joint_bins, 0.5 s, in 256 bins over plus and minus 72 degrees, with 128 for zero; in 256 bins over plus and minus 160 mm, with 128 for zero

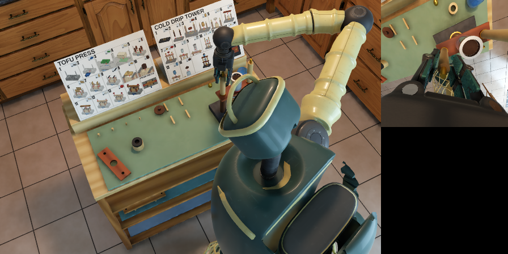R joints 126 75 52 127 95 83 -75, 557 -386 288, 0 0 -100, -84 -54 0, 33. Torso joints 731. Base. Camera -193 465 1627, 42 -36 -83, -71 -70 -6

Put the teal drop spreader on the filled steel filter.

135 128 131 128 135 135 127 76 128 128 128 128
